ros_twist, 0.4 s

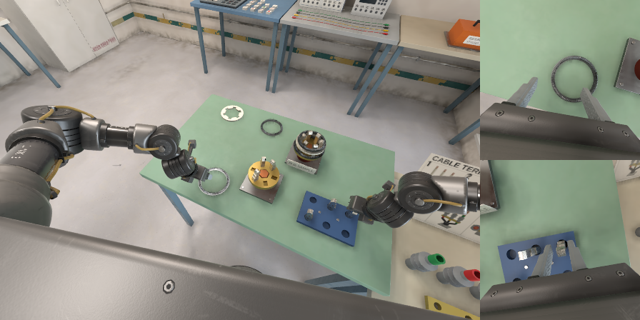R 453 -354 79, 37 -9 -93, -24 -97 0, 30. L 485 249 95, 42 -1 -91, -18 -98 -7, 84. Base. Camera 121 14 757, 56 11 -82, 19 -98 0

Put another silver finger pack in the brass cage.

right_twist: {linear: {x: 0.000, y: 0.000, z: -0.037}, angular: {x: 0.01, y: 0.00, z: 0.01}}
right_gripper: {position: 0.030}
left_twist: {linear: {x: 0.000, y: 0.000, z: 0.000}, angular: {x: 0.00, y: 0.00, z: 0.00}}
left_gripper: {position: 0.084}
cmd_vel: {linear: {x: 0.000, y: 0.000}, angular: {z: 0.000}}
